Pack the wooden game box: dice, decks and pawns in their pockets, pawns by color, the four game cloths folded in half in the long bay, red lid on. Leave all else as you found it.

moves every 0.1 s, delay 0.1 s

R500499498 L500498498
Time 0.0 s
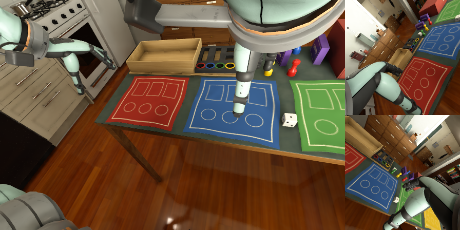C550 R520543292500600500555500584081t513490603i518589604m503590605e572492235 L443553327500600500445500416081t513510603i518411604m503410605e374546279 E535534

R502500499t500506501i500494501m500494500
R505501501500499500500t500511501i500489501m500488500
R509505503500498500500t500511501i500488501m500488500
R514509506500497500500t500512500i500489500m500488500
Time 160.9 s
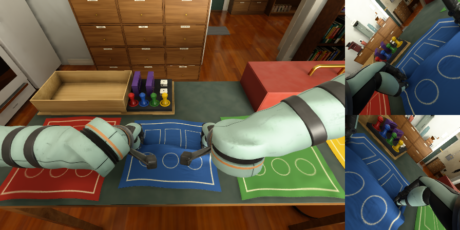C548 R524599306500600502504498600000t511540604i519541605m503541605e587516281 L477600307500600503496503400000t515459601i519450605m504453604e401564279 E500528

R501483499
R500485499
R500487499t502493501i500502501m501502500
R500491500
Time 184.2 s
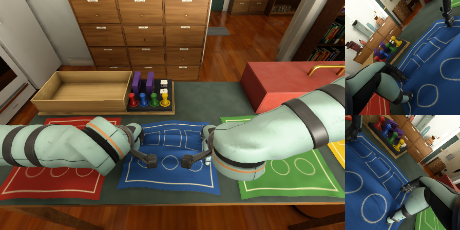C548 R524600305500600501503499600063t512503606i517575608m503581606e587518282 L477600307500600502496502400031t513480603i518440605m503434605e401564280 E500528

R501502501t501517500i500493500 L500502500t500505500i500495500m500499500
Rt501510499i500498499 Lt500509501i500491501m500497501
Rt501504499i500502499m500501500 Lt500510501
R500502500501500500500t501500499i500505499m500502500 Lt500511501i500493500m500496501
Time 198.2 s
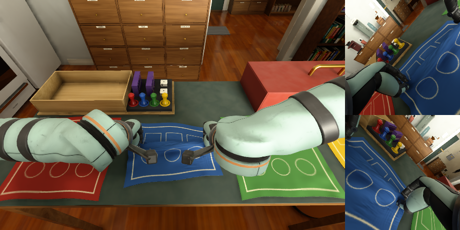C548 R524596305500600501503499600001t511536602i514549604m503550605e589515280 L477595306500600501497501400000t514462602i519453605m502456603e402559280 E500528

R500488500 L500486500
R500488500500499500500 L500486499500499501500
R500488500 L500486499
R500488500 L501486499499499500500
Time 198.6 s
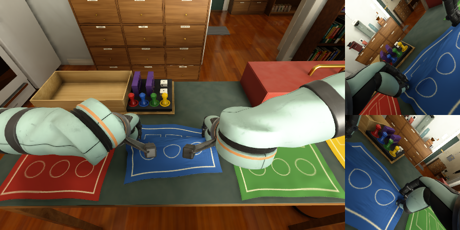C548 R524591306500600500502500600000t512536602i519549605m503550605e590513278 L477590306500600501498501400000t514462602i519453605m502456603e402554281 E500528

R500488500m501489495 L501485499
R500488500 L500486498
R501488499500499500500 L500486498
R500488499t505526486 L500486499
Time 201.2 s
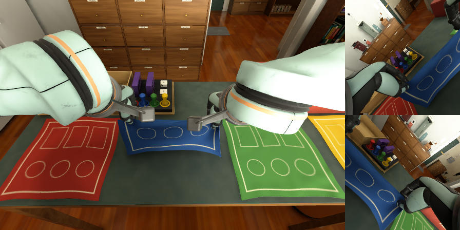C548 R524574307500600500500500600000t510537602i516549605m502550605e594505271 L477570306500600499500499400000t514462602i519453605m502456603e403538282 E500528

B500514500
B501526500
B501537500
B501546501
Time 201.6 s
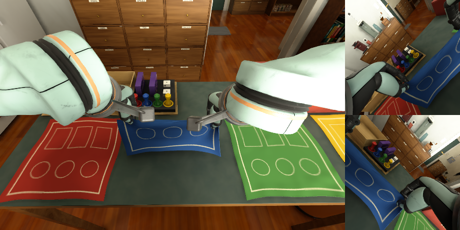C548 R523575307499600500500500600000t510537602i516549605m502550605e592505271 L476570306499600499501499400000t514462602i519453605m502456603e401538282 E500528

B501554501
B502560501
B502564500
B502565501
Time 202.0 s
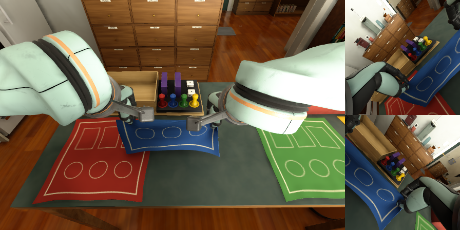C548 R524574307500600500500500600000t510537602i516549605m502550605e593505271 L477570306500600499501499400000t514462602i519453605m502456603e403538282 E500528

B501564501
B501560501
B501554501
B502547501
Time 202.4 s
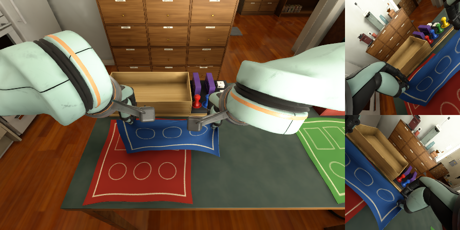C548 R524574307500600500500500600000t510537602i516549605m502550605e595505271 L477570306500600499500499400000t514462602i519453605m502456603e404538281 E500528

B501538500
B501527500
B500515500
hold
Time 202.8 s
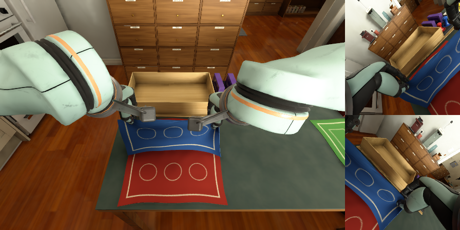C548 R525574307500600500500500600000t510537602i516549605m502550605e596505270 L478570306500600499500499400000t514462602i519453605m502456603e405538282 E500528

hold
hold
hold
hold
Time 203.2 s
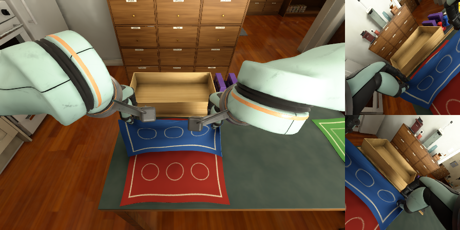C548 R524574307500600500500500600000t510537602i516549605m502550605e593505271 L477570306500600499500499400000t514462602i519453605m502456603e403538282 E500528

L498498499
hold
hold
hold
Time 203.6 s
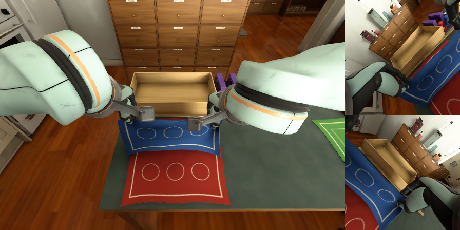C548 R524574307500600500500500600000t510537602i516549605m502550605e594505271 L477570306500600499500499400000t514462602i519453605m502456603e403538281 E500528

hold
hold
hold
hold
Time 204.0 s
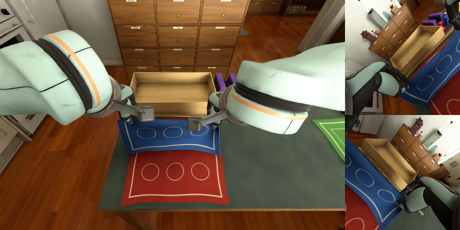C548 R524574307500600500500500600000t510537602i516549605m502550605e594505271 L477570306500600499500499400000t514462602i519453605m502456603e403538281 E500528

R500498501 L500498501
R500498504 L500498503
R500499508 L500498507501500500500
R501499511 L500498511
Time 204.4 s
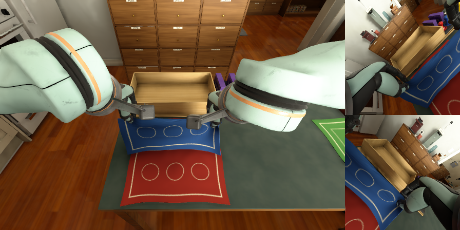C548 R524574308500600500500500600000t510537602i516549605m502550605e594505271 L477570307500600499500499400000t514462602i519453605m502456603e403538282 E500528

R501499514 L500498515502500500500
R501499517 L501498517
R500498518 L501497517502500500500
R500498517 L500497517502500500500
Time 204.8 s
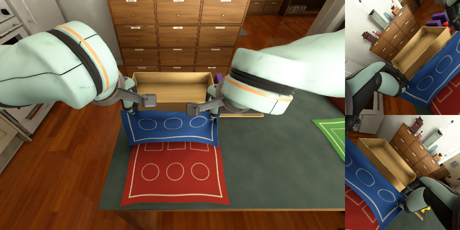C548 R524575314500600500500500600000t510537602i516549605m502550605e593507272 L477569314500600501500501400000t514462602i519453605m502456603e404541283 E500528

R500499517 L500498517502500500500
R500499517 L500498517502500500500e505514504
R501499517 L500498517502500500500
R501499517 L501498517503500500500
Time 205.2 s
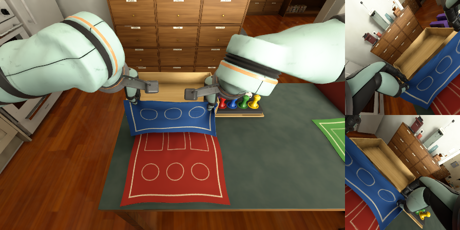C548 R524574323500600500500500600000t510537602i516549605m502550605e592508274 L477569322500600503501503400000t514462602i519453605m502456603e406544284 E500528

R500499517 L501498517
R500499517 L500498517502500500500
R500499518 L500498517502500500500
R500500517 L500499517502500500500
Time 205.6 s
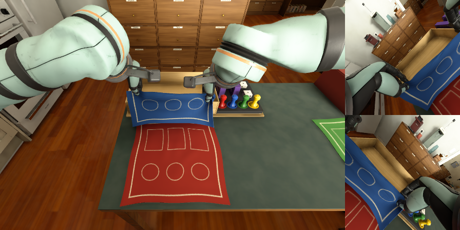C548 R524575331500600500500500600000t510537602i516549605m502550605e590510276 L477569330500600506500506400000t514462602i519453605m502456603e408547285 E500528

R500500517 L500500517503500500500
R501499517 L500499517
R501499515 L500498515502500500500
R500500512 L500499512502500500500
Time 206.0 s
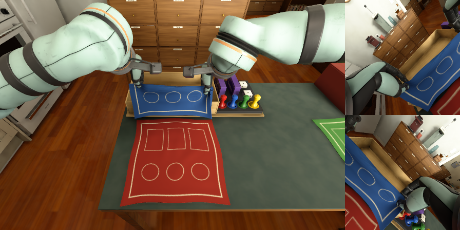C548 R524575339500600500500500600000t510537602i516549605m502550605e588512278 L477569339500600508501508400000t514462602i519453605m502456603e411550286 E500528

R500499509 L500499508
R500498505 L499498505
hold
R500499499 L500498499501500500500
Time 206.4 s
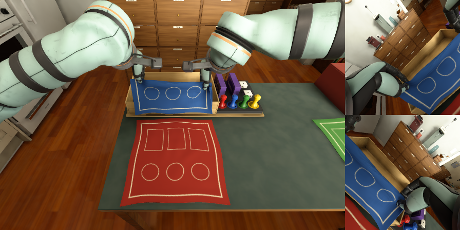C548 R524575343500600500500500600000t510537602i516549605m502550605e586514280 L477569343500600510501510400000t514462602i519453605m502456603e412551287 E500528

hold
hold
hold
hold
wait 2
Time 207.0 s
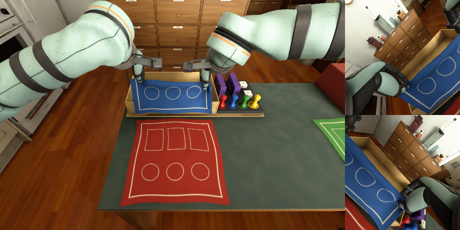C548 R524576343500600500500500600000t510537602i516549605m502550605e586514280 L477569343500599510501510401000t514462602i519453605m502456603e412551287 E500528

hold
R501499500 L500499500
R500499501 L500500501
R500499503 L500500503
R500500504 L500501505501500499500
R500501506 L500502507
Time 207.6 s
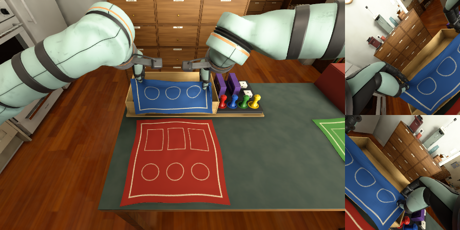C548 R524576344500600500500500600000t510537602i516549605m502550605e586514280 L477570344500599510501510401000t514462602i519453605m502456603e413552287 E500528

R500501507 L500502508502500500500
R500501507 L500502509
R500501507 L500502509
R500501507 L500502508501500500500
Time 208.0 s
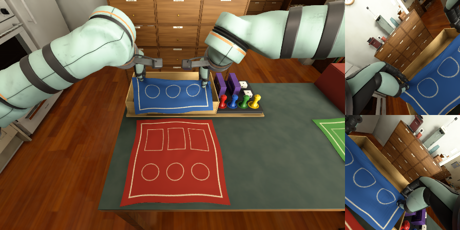C548 R524577348500600500500500600000t510537602i516549605m502550605e584516282 L477571348500599512501512401000t514462602i519453605m502456603e414554287 E500528

R500502506 L500503508502500500500
R501503506 L500504508502500500500
R500504506 L500504507
R500504505 L500505507502500500500
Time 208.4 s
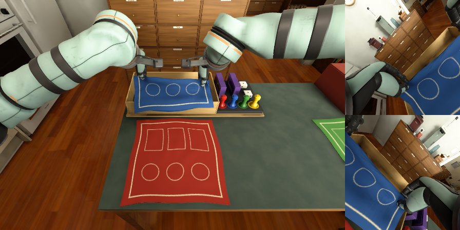C548 R524579351500600500500500600000t510537602i516549605m502550605e583517283 L477573353500599514501514401000t514462602i519453605m502456603e415555288 E500528

R500505505 L500506506
R501505505 L500506505502500500500
R500505504 L500506505
R500505503 L500507506502500500500
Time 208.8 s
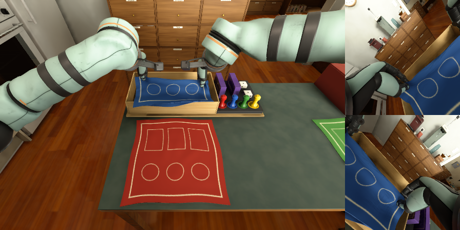C548 R524581354500600500500500600000t510537602i516549605m502550605e582520284 L477577356500599516501516401000t514462602i519453605m502456603e416557288 E500528

R500506503 L500507506
R500506504 L500506505
R500506504 L500506505502500500500
R500505503 L500507505
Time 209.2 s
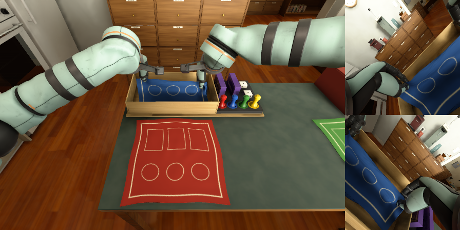C548 R524585356500600500500500600000t510537602i516549605m502550605e580522286 L477580359500598517501517402000t514462602i519453605m502456603e417560288 E500528

R500505503 L500507505502500500500
R501506503 L500507504
R501506503 L500507504
R500506503 L500507504501500500500
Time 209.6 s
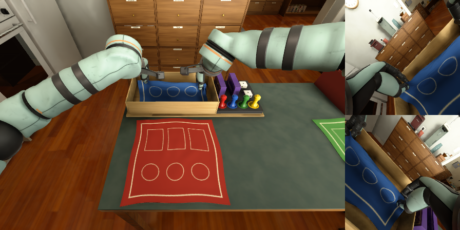C548 R524588358500600500500500600000t510537602i516549605m502550605e579524287 L477584362500598520500520402000t514462602i519453605m502456603e418562287 E500528

R500506503 L500508504502500500500
R500506503 L500508503
R500505504 L500508503502500500500
R500504505 L500507505
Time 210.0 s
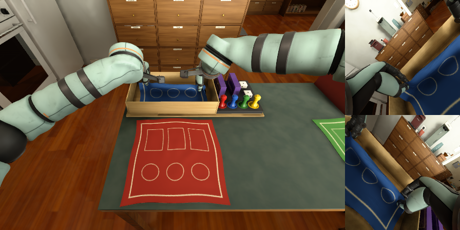C548 R524591360500600500500500600000t510537602i516549605m502550605e578527288 L477588364500598521500521402000t514462602i519453605m502456603e418564287 E500528

R500504505 L500507506502500500500
R501504505 L500506506
R501504505 L500505506502500500500
R500503505 L500504506
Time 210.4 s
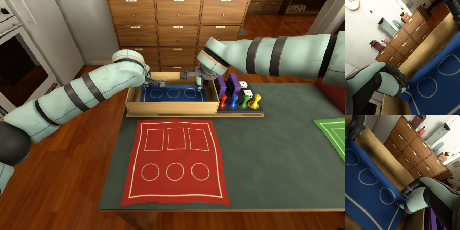C548 R524594363500600500500500600000t510537602i516549605m502550605e577529289 L477592367500597524500524403000t514462602i519453605m502456603e420566287 E500528

R500502504 L500503505502500500500
R500501503 L500502503
L500501501
L500499500m502508496
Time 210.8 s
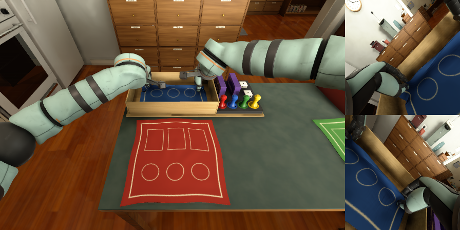C548 R524595365500600500500500600000t510537602i516549605m502550605e575531290 L478594370500597526500526403000t514462602i519454605m502456603e421567287 E500528

hold
hold
R501499499
Li497520490
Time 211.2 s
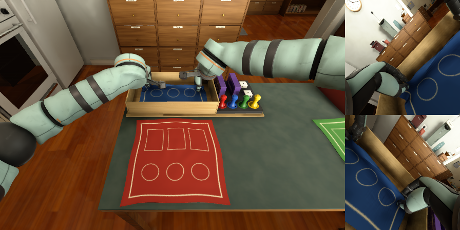C548 R524595365500600500500500600000t510537602i516549605m502550605e575531290 L478594370500597526500526403000t514462602i519454605m505456604e421567287 E500528

hold
hold
Rt506524486i501481491m502490495 Lt502476487i497519491m499507497
Rt504512495i501490496m502496498 Lt501488494i498510496m499501499
Rt503493501i502503500m501505500 Lt499505500i499497499m499493501
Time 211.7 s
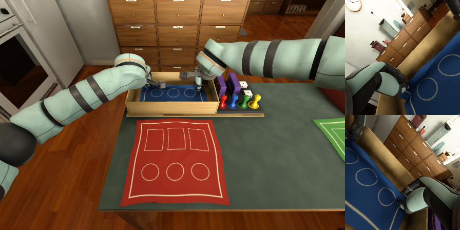C548 R524596365500600500500500600000t510536602i516549605m503550605e575531290 L478594370500597526500526403000t514463603i519454605m504456604e421567287 E500528

Rt502484502i502509500m500508500 Lt499513501i499491500m500489501
Rt502482502i501511501m500509500 Lt499515502i499490500m500489501
Rm500506500 Lm500494501
Rt500495500i500503500m500502500 Lt500505501i500497501
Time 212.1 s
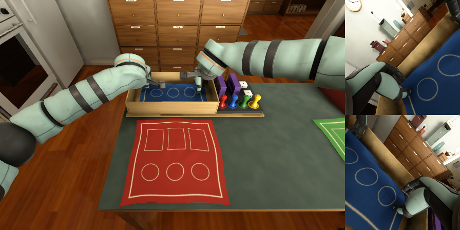C548 R524596365500600500500500600023t513522604i518558605m503558605e575531290 L477595370500597526500526403017t513475604i518445605m503445605e421567287 E500528

Lt500501500
Ri500499500 Lt500499500i500501500
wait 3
R500497499 L500497499
R500495499 L500495499
